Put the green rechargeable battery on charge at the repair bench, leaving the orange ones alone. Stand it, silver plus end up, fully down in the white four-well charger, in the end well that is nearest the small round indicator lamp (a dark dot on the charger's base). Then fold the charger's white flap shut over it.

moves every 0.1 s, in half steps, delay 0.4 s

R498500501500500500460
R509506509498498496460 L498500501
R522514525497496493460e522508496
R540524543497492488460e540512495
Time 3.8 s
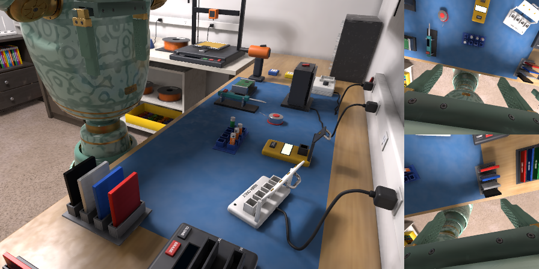C529 R464534369499600500455500410110e395477344 L517503434500600500455499411110e517467504

R553534557496490482500 L501498502
R561540565494488478500
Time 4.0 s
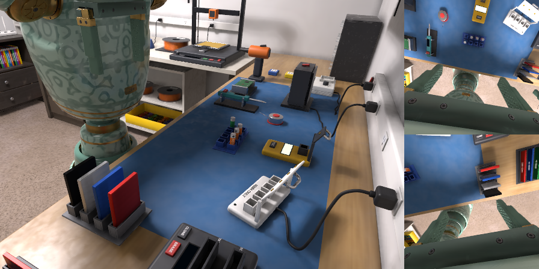C529 R464534369499600500455500410095e395478344 L517503434500600499455499411110e517467504

R562540568494486478500
R562540568494486478500
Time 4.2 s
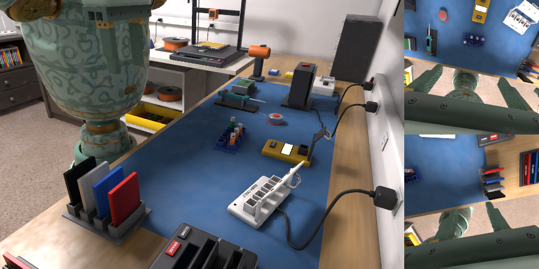C529 R467535372502600499457500410055e398478344 L517503434500600500455500411110e517467504

R564540567494488478500
R564538567494488478500
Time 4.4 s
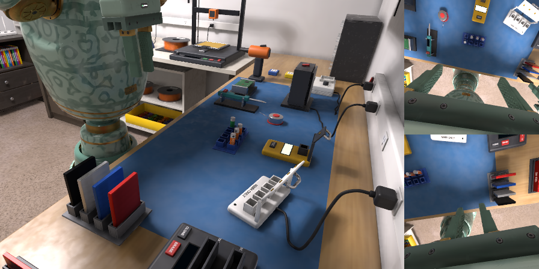C529 R474540380510599497461501408030e403479344 L517503434500600500455500411110e517467504

R563540570494486478500
R562540568494486478500
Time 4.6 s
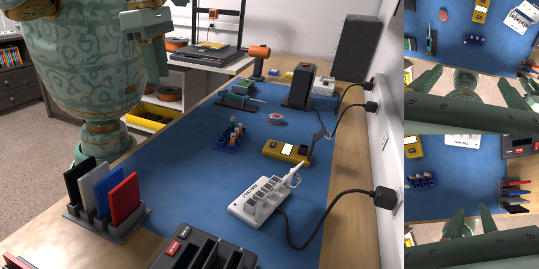C529 R479544386516599496465502406030e411479345 L517503434500600500455500411110e517467504

R564538567494486478500
R564538567494488478500
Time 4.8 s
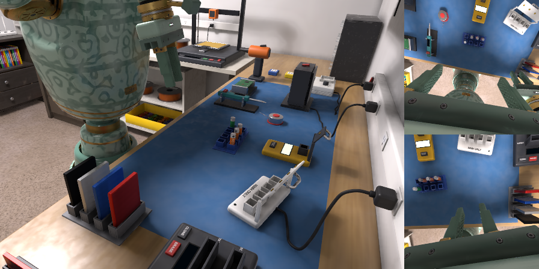C529 R488550395525597495471502404030e420479347 L517503434500600500455500411110e517467504

R564540567494488478500
R562542568494488478500
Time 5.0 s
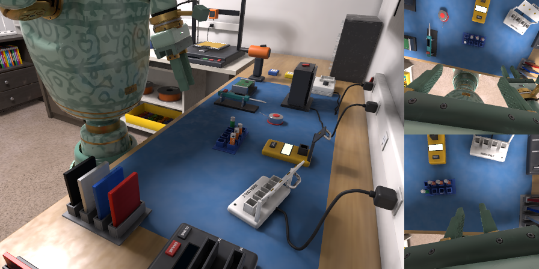C529 R495555403533594494476502403030e430480350 L517503434500600500455500411110e517467504

R561544565495488480500
R557548562497490484500
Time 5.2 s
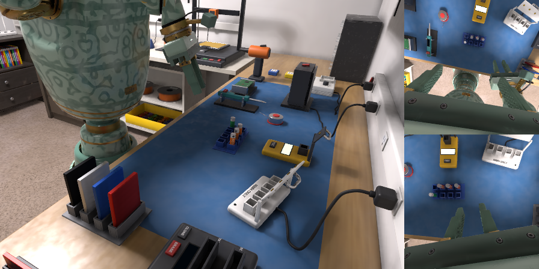C529 R500558409538592494480502402030e439483354 L517503434500600500455500411110e517467504

R554550559497494488500
R550552556497496493500e548544557
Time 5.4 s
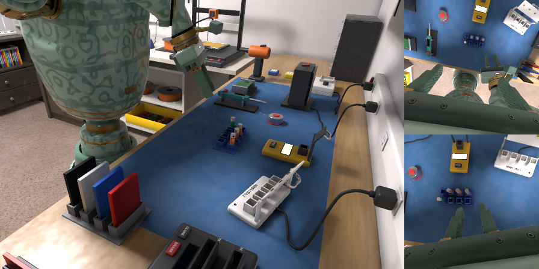C529 R508564418547588494486501401030e448487360 L517503434500600500455500411110e517467504

R546556552e542544558
R540550543500498496500e532544549
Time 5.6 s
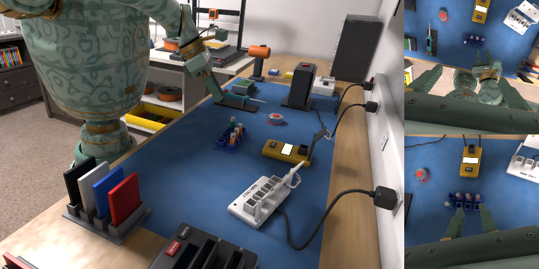C529 R515569426553585495490501401030e455492365 L517503435500600500455500411110e517467504

R531540534
R518526520
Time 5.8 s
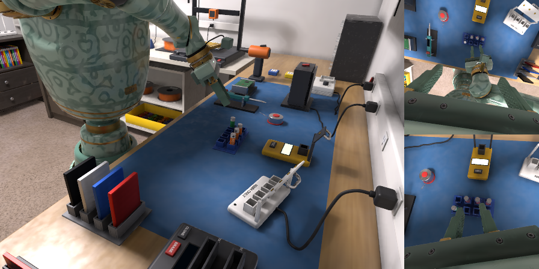C529 R520575432556583495492500400030e461498371 L517503434500600500455500411110e517467504

hold
hold
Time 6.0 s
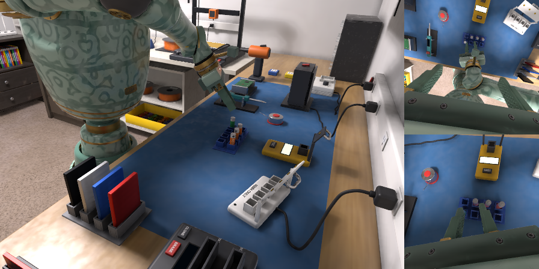C529 R525581438556583496492500400030e466503378 L517503435500600500455500411110e517467504

hold
R500500500
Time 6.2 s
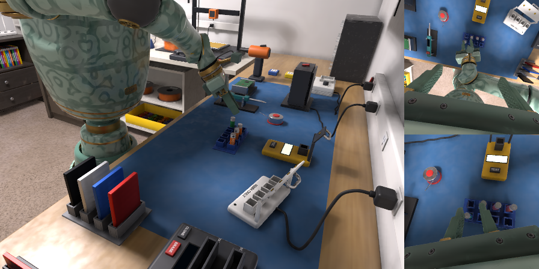C529 R528585442557582496493500400030e469507382 L517503434500600500455500411110e517467504

R499502503
R497514512
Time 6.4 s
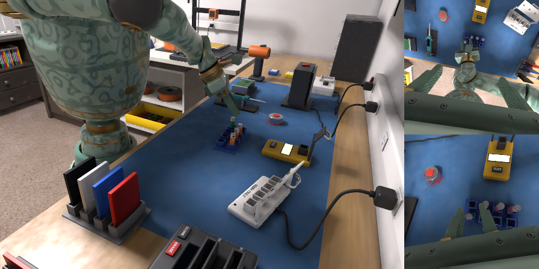C529 R528586442557582496493500400030e469508384 L517503435500600500455500411110e517467504

R495524518
R496530515
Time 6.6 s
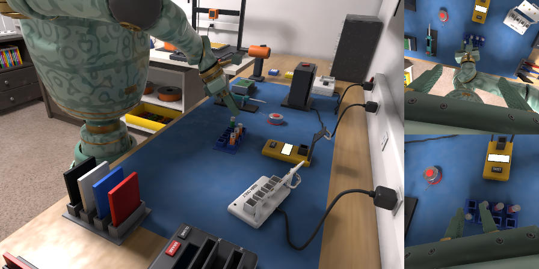C529 R528586442557582496493500400030e469508383 L517503434500600500455500411110e517467504

R498532510
R500532504
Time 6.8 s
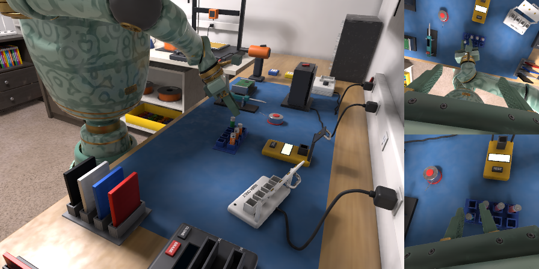C529 R528586442557582496493500400030e469508384 L517503434500600500455499411110e517467504

R498528501
R497514499
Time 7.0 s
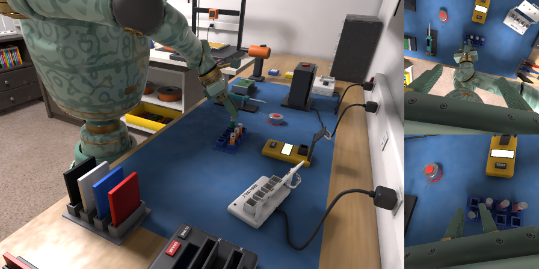C529 R528589445557582496492500400030e470511385 L517503435500600500455499411110e517467504

hold
hold
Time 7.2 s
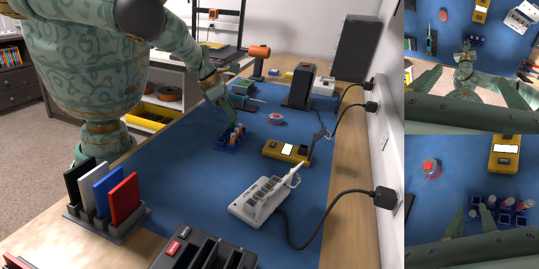C529 R528593445557582496492500400030e470514387 L517503435500600500455499411110e517467504

hold
hold
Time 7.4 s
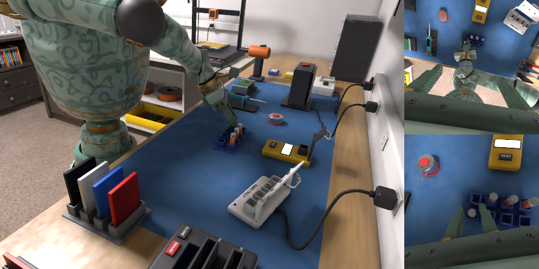C529 R528596445557582496492500400030e470516387 L517503434500600500455499411110e517467504

hold
hold
hold
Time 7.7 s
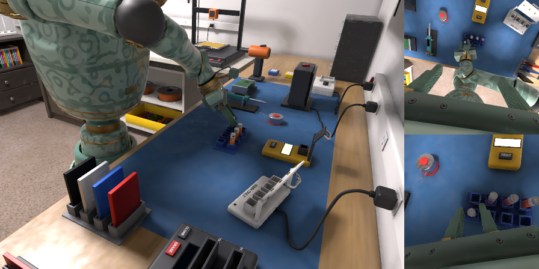C529 R528596445557582496492501400030e470517387 L517503434500600500455499411110e517467504

R499498503498500501470
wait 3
R500492500
R500470500
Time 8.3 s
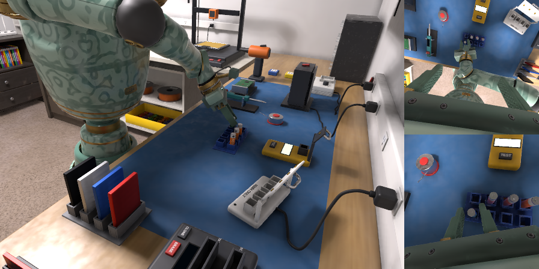C529 R528596445557582496492500400030e470516387 L517503434500600500455499411110e517467504

R499446498e500458491
R497428495500502500500e496442486
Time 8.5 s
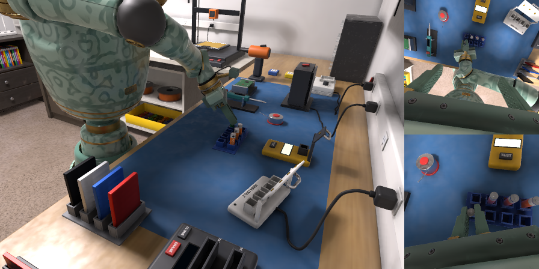C529 R528596446557582495492500400012e470516388 L517503435500600500455499411110e517467504

R498424481502504499500e491442480
R499444445500512500500
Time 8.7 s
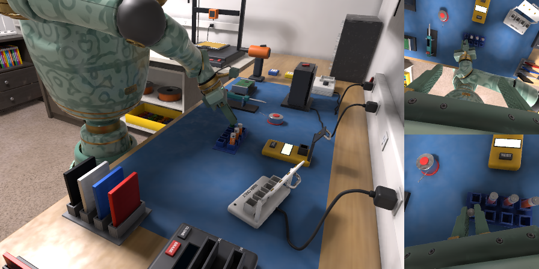C529 R528595446557582495492500400012e470516388 L517503434500600500455499411110e517467504

R499468412500518500500
R501484396500522500500 L499500498
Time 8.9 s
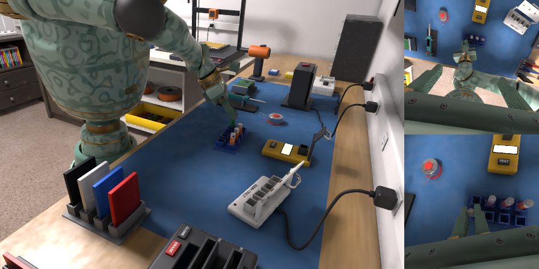C529 R528590445557582496493500400012e470512387 L517503434500600500455499411110e517467504

R500492394500524500500
R499494393500524500500
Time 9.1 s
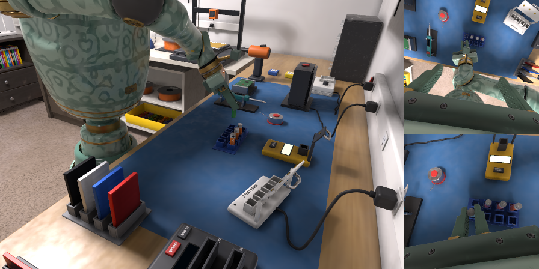C529 R528583444557582495492500400012e469505384 L517503435500600499455499411110e517467504

R497496393500522500500e463492453
R499496393500524500500e462490456
